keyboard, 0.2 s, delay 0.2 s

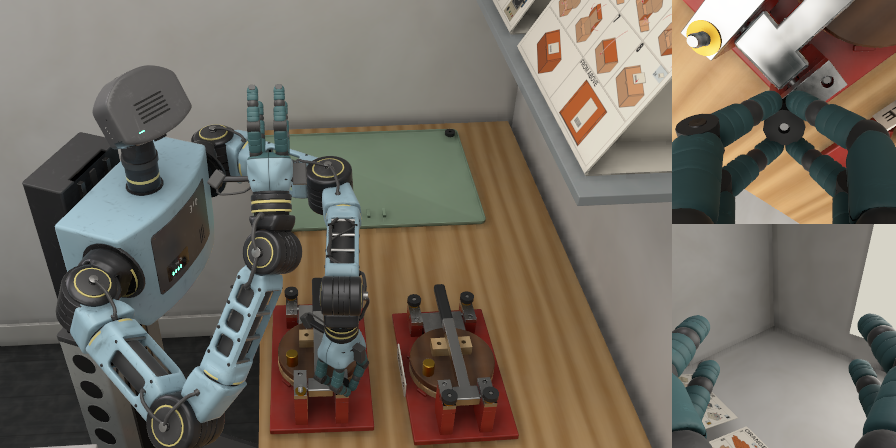R -102 602 1038, -3 -76 66, 3 -66 -75, 99, tips 19 -58 131, 19 58 131, -19 58 131, -19 -58 131. L 5 1159 979, 0 100 0, 64 0 76, 2, tips 19 9 130, 19 -9 131, -19 -8 130, -19 9 131. Base. Camera 1282, 0 63 78, 100 0 0

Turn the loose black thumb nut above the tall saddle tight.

L> r1 e25 ring 0 2 -1
